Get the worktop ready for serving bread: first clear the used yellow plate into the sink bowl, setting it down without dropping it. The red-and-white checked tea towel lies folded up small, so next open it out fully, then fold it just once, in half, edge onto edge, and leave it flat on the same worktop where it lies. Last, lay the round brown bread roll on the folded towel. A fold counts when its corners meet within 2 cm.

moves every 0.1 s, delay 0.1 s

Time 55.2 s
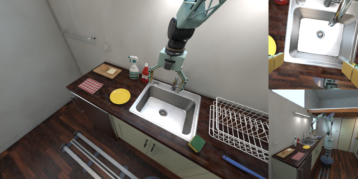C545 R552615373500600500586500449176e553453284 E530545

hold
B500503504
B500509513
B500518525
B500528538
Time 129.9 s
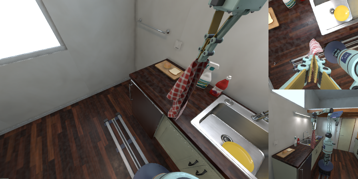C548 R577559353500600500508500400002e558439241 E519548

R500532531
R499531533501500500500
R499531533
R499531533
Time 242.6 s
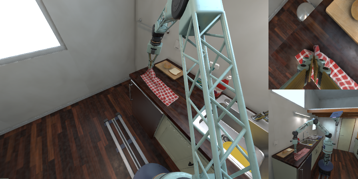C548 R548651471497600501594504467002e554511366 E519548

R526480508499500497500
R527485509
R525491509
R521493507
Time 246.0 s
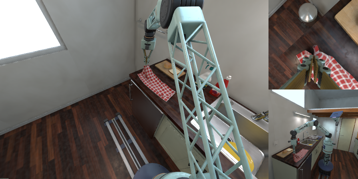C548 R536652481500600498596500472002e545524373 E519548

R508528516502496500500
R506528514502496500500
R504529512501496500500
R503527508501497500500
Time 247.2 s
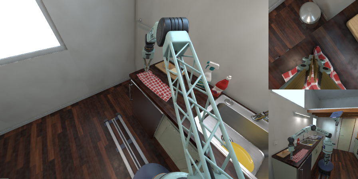C548 R539677490500600500598500481002e546544382 E519548

R500501500
hold
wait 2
R500498500500499500524
R500496500500499500529
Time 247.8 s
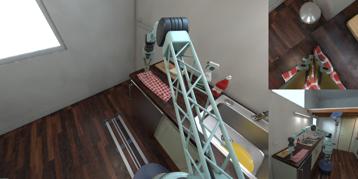C548 R539677490500600500598500481004e546544382 E519548

R501489500
R500482500500500500520
R500473496500498500500
R500471491500494500500
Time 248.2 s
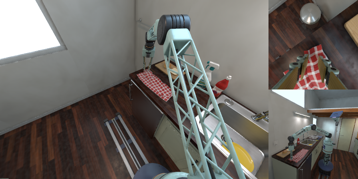C548 R539672489500600500598500482034e546542381 E519548

R500477485500490500500
R499488482499488500500
R499496488499492500500
R500499495499497500503
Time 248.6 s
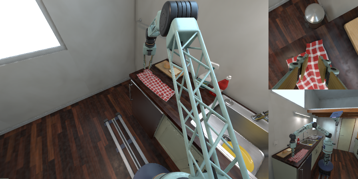C548 R539664483500600501600500496034e547530376 E519548

hold
hold
hold
hold
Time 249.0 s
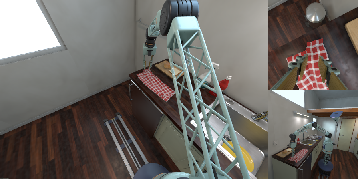C548 R539664483500600500600500497037e547529376 E519548

R498502504500493500500
R495504507500486500500
R494506509500483499500
R494506508500483499500
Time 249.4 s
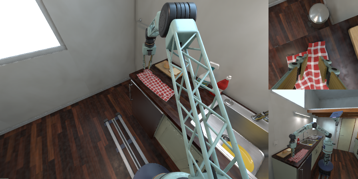C548 R537665485500600500599500514037e545533377 E519548

R494505508500483500500
R495505508500482500500
R495505509500482500500
R495505509501483500500
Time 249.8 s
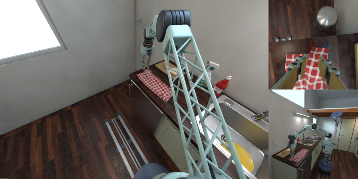C548 R535667489500600499592500539037e544539380 E519548

R495505508501483501500
R495505508501483501500
R495506509500483500500
R494504509500483500500
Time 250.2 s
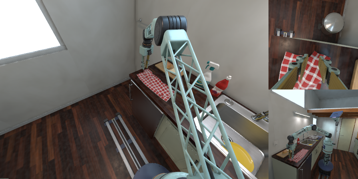C548 R533669492500600500579500562037e543544382 E519548

R494505508501483500500
R495505507501485500500
R497502505501491500500
hold
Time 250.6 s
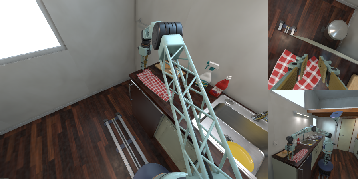C548 R531671495500600500565500576037e542549384 E519548

hold
R500500499500500500500
hold
hold
R501511501500503500503
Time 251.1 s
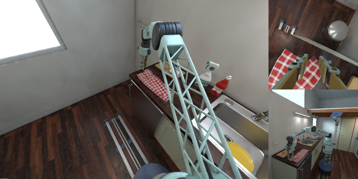C548 R531671495500600500564500577037e542549384 E519548

R502522501500506500500
R502526501500505500500
R501517501500503500500
R500507501
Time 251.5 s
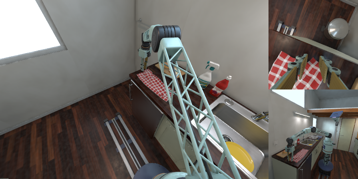C548 R531679495500600499569500573040e542554385 E519548

hold
hold
hold
R500502499500500501490
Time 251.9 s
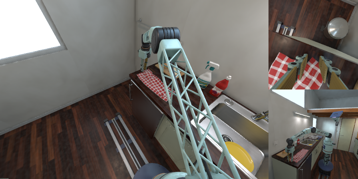C548 R531679496501600500569500572040e542555386 E519548

hold
R500503500500500500500
hold
hold
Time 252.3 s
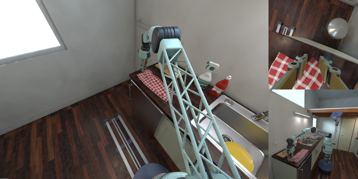C548 R531679496500600500569500572040e542554385 E519548

hold
hold
R500502499
R500502499500500501490
R500503499500500501490
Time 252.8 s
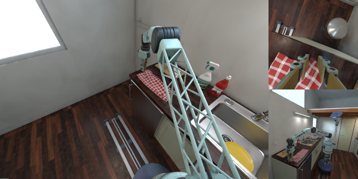C548 R531679496501600500569499572030e542554385 E519548

hold
hold
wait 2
R500503499500500500490
R500503499500500500490
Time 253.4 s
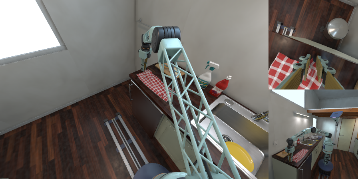C548 R531680496500600500569500572020e542554385 E519548

hold
hold
R500503500499500500496
hold
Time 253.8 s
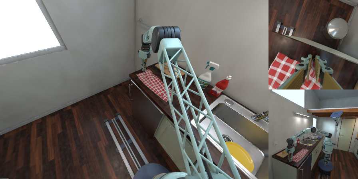C548 R531680496500600501569499572011e542553385 E519548

hold
hold
R500503500500500500495
hold
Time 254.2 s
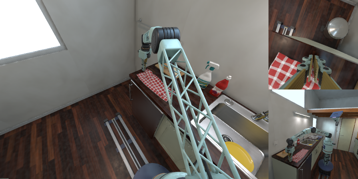C548 R531680496500600500569500572004e542555386 E519548

hold
hold
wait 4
R501492499
R503482498
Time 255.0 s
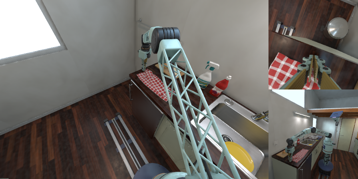C548 R531680496501600500569500572002e542555386 E519548

R504473497
R505471497500499501500
R506469496499498500500
R507468496499497500500
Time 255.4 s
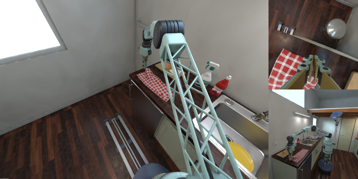C548 R533669494500600501568499573002e543547383 E519548

R507467496499496500500
R507468495499496500500
R506470495499496500500
R505476497499497500500
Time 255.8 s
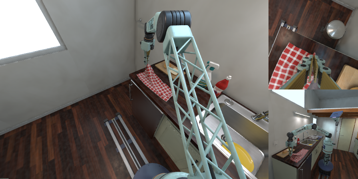C548 R537653492500600501564500577002e545536379 E519548

R503487498499498500500
hold
R500501500
R500500501
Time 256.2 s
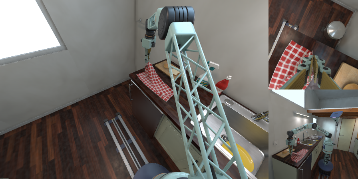C548 R537650492500600500562500578002e546534378 E519548

hold
hold
hold
hold
R507493501500502500500
